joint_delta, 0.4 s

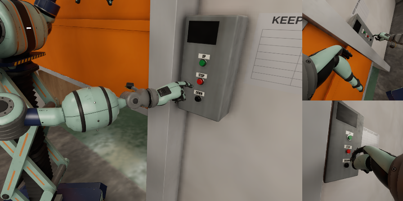R joints 43 41 -46 82 -139 8 -137, 732 -200 1031, 56 57 -60, 76 -6 65, 0, tips 33 78 95, 29 110 121, 6 40 64, -10 38 59. L joints 150 5 -101 94 111 -93 83, 408 -46 1369, -3 21 -98, -100 -10 1, 96, tips 15 12 123, 21 -106 124, 4 -106 125, -13 -107 122. Torso joints 481. Camera 571 -856 1297, 7 92 -39, 100 -7 3

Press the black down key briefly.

R499460452408506418478500t500500500i500500500m500500501r500499501 L499500500500500500499500
